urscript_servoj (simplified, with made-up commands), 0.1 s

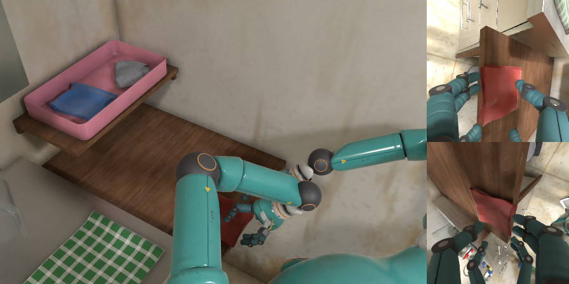R joints 97 65 -96 110 -65 21 -9, 480 -38 877, 13 72 -69, -57 -52 -64, 49, tips 0 -34 145, 12 33 147, -12 33 147. L joints 116 15 -100 95 -95 104 151, 419 32 874, 29 61 -73, 56 51 65, 60, tips 0 39 146, 12 -38 146, -12 -38 146. Torso joints 444. Base. Camera -220 314 1848, 69 -23 -68, -29 -96 2
right: servoj([1.6928, 1.1384, -1.6719, 1.9119, -1.1336, 0.3745, -0.1612])
right: rq_move(156)
right: set_thumb([0.000, -0.034, 0.145])
right: set_index([0.012, 0.033, 0.147])
right: set_middle([-0.012, 0.033, 0.147])
left: servoj([2.0177, 0.2622, -1.7496, 1.6522, -1.6610, 1.8211, 2.6284])
left: rq_move(134)
left: set_thumb([0.000, 0.039, 0.146])
left: set_index([0.012, -0.038, 0.146])
left: set_middle([-0.012, -0.038, 0.146])
set_torso([0.444])
set_base([0.000, 0.000, 0.0000])

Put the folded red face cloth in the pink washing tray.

right: servoj([1.6932, 1.1371, -1.6743, 1.9116, -1.1362, 0.3729, -0.1587])
left: servoj([2.0147, 0.2616, -1.7514, 1.6515, -1.6632, 1.8178, 2.6284])
left: rq_move(143)
left: set_thumb([0.000, 0.035, 0.146])
left: set_index([0.012, -0.034, 0.146])
left: set_middle([-0.012, -0.034, 0.146])
